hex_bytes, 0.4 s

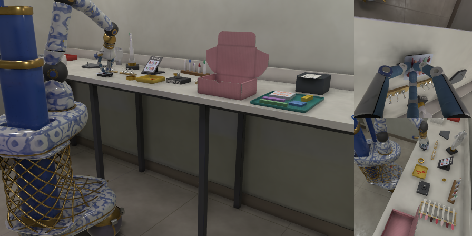R -409 316 1904, -25 91 32, -41 -40 82, 10, tips 0 -13 147, 8 4 147, -15 9 147. Base. Camera 1153, 0 30 95, 100 1 0

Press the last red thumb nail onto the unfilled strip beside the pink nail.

7FF7FB7FF800800800EE1800800800800800800800800800800800800
